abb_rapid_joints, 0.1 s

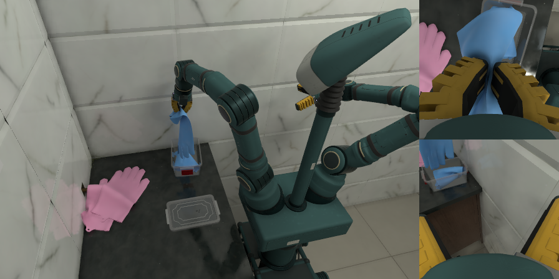R joints -13 -30 -7 146 59 39 70, 327 -90 342, 48 80 -34, 87 -46 16, 87. L joints 24 -13 6 110 -23 65 -20, 378 408 318, 17 12 -98, -10 -99 -14, 5. Torso joints 106. Camera -624 519 1003, 74 -18 -65, -22 -97 1
T_ROB_R: MoveAbsJ [-13.2,-29.6,-7.1,145.9,59.4,38.5,70.0], vmax, fine, tool0;
T_ROB_R: g_MoveTo 87.0;
T_ROB_L: MoveAbsJ [23.9,-12.5,5.7,109.6,-22.8,65.5,-20.0], vmax, fine, tool0;
T_ROB_L: g_MoveTo 4.8;
Set_torso [105.6];

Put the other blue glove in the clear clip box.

T_ROB_R: MoveAbsJ [-13.2,-29.5,-7.1,145.9,59.4,38.5,70.0], vmax, fine, tool0;
T_ROB_L: MoveAbsJ [24.6,-7.5,4.1,108.2,-21.3,67.8,-21.5], vmax, fine, tool0;
T_ROB_L: g_MoveTo 6.7;
